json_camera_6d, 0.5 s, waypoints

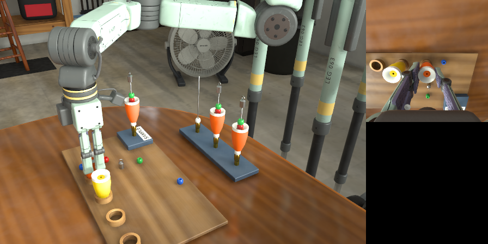R -199 78 740, -1 87 50, -51 -43 74, 35. Base. Camera 1258, 1 -87 -49
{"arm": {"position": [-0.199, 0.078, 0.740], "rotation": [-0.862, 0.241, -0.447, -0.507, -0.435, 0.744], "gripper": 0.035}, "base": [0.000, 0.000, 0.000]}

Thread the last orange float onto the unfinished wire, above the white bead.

{"arm": {"position": [-0.185, 0.032, 0.728], "rotation": [-0.861, 0.241, -0.448, -0.508, -0.434, 0.744], "gripper": 0.031}, "base": [0.000, 0.000, 0.000]}
